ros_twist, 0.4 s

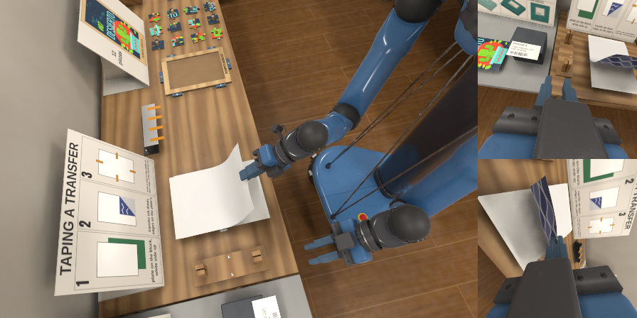R 642 83 150, 77 0 -64, 64 0 77, 2. L 528 329 159, 81 0 -58, 0 -100 -1, 24. Base. Camera 688 407 883, -5 -46 -89, -98 21 -6

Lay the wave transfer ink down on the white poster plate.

right_twist: {linear: {x: -0.068, y: 0.000, z: -0.151}, angular: {x: 0.01, y: -0.21, z: 0.00}}
right_gripper: {position: 0.000}
left_twist: {linear: {x: -0.001, y: -0.001, z: 0.000}, angular: {x: 0.00, y: 0.00, z: 0.00}}
left_gripper: {position: 0.024}
cmd_vel: {linear: {x: 0.000, y: 0.000}, angular: {z: 0.000}}
